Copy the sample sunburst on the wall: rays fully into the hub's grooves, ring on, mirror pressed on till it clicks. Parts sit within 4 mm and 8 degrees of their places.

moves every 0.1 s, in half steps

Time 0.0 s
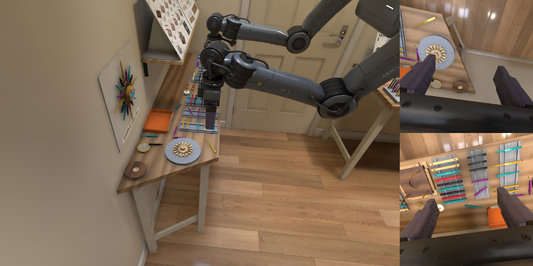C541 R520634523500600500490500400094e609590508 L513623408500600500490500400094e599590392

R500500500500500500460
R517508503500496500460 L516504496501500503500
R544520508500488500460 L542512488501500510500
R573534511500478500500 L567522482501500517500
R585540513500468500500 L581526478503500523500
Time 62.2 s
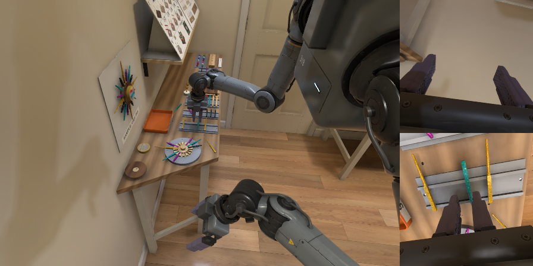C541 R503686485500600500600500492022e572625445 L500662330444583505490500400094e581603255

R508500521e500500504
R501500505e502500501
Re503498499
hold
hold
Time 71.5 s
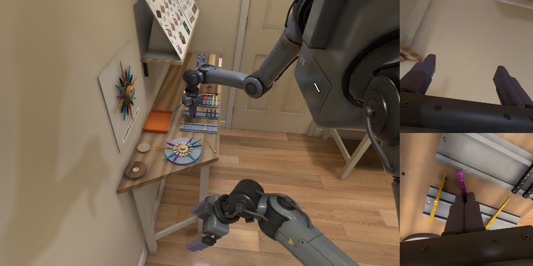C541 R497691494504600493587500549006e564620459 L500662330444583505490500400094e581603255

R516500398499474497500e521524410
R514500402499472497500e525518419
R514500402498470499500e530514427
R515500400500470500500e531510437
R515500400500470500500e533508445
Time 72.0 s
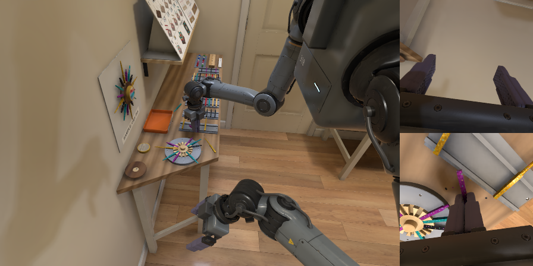C541 R502691466506600494571500571006e571625437 L500662330444583505490500400094e581603255

R514500402498472499500e534504451
R515500400498474499500e533500459
R514500402498476499500e530500469
R515500409498480499500e524498475
R513500419498484499500
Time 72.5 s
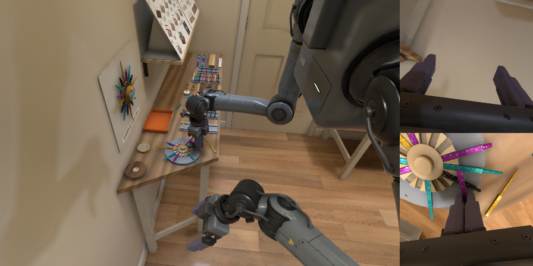C541 R506690439508600495552500586006e580626428 L500662330444583505490500400094e581603255

R509504438500488500500
R506508459500494500500
R499510483
R491508499
hold
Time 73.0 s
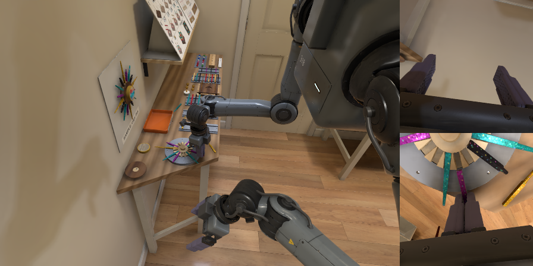C541 R507692430509600496547500588006e582626429 L500662330444583505490500400094e581603255

hold
hold
hold
hold
R496504502
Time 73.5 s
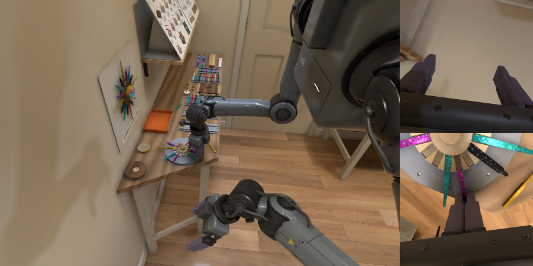C541 R507692430509600496547500588006e582626429 L500662330444583505490500400094e581603255

R491506504
R487506506
R488508509
R488508509
R490508506500500500510
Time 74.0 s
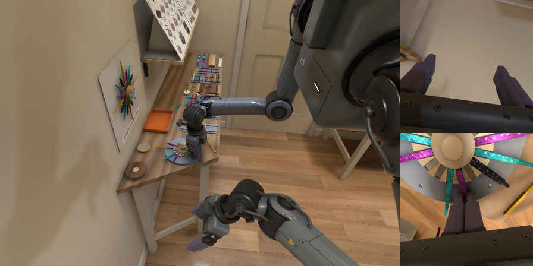C541 R504694432509600496547500588006e579626433 L500662330444583505490500400094e581603255

R493504503500500500507
hold
hold
R500498500500498500500
R499484502499496502500
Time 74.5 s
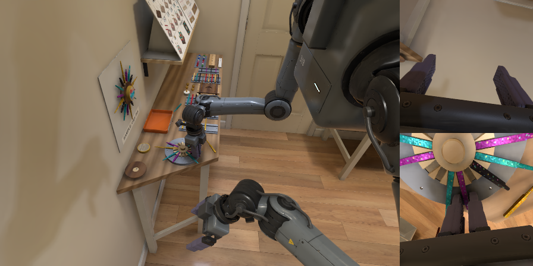C541 R503694432509600496546500589013e578626434 L500662330444583505490500400094e581603255

R496470507501490503505
R498472515502476504500e505500480
R499480525503462507500e513502501
R503486530503450511500e521502519
R500488531503442514500e528504528
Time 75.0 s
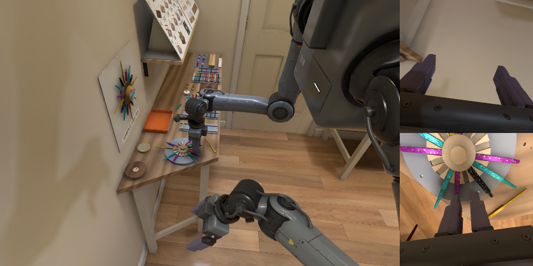C541 R502688438502600499514500599018e580626432 L500662330444583505490500400094e581603255

R499488530502442513500e527502525
R501486529499444513500e520500514
R501486526498452511500e513500505
R502490524498464508500e509500493
R500494512498482503500e502502492
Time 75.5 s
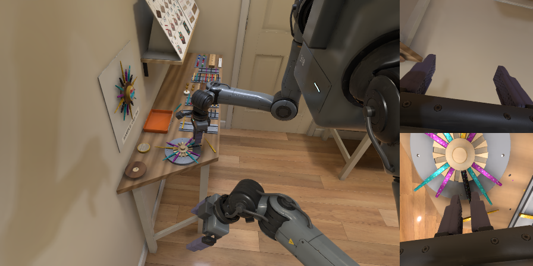C541 R502685445492600497471500596018e585626435 L500662330444583505490500400094e581603255

Re501502498
R499500502500500500500
hold
hold
hold
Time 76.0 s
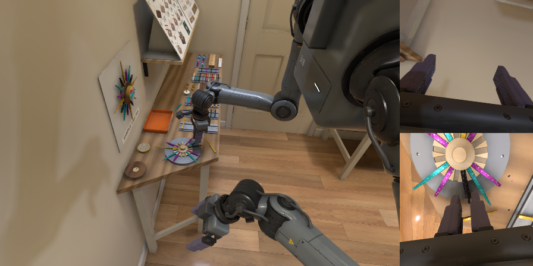C541 R502685445492600497470500595018e585626434 L500662330444583505490500400094e581603255

R508520502500500500497
R516538505501500498500
R513540505
R504534500
R501526498
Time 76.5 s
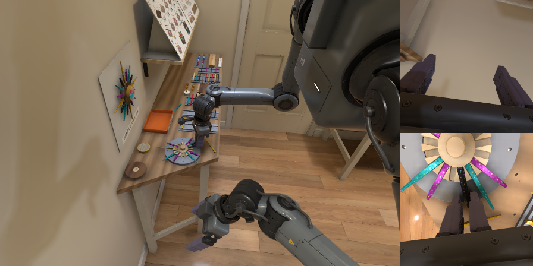C541 R504693446493600498470500595015e589625448 L500662330444583505490500400094e581603255

R500516500
R500506500
hold
hold
R500500500500500500485
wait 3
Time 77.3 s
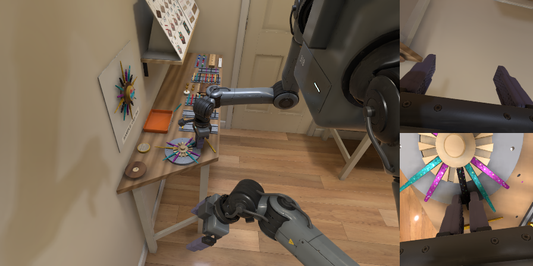C541 R505695446493600498470500595015e589625451 L500662330444583505490500400094e581603255

hold
hold
R499496502
R501478510500502500500
R501462526501508498500
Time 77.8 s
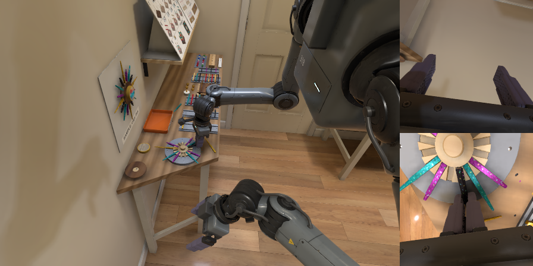C541 R505693447493600498470500596008e589625449 L500662330444583505490500400094e581603255

R504474560501518494500e471508439
R504494586502526489500
R505520578501528491500
R503540558501524494500
R506544534502514497500
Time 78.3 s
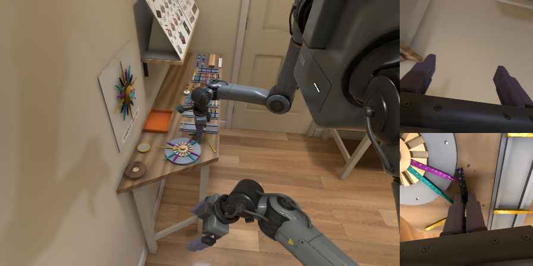C541 R505694465499600499492501600008e583625447 L500662330444583505490500400094e581603255

R502536513501506498514
R500520500
hold
hold
hold
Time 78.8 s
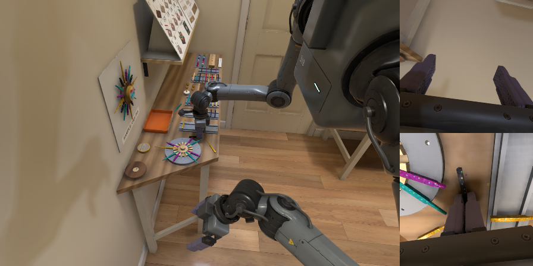C541 R506699466500600500494500600014e584624452 L500662330444583505490500400094e581603255

hold
R499496502
R496478500
R491460499
R483460497
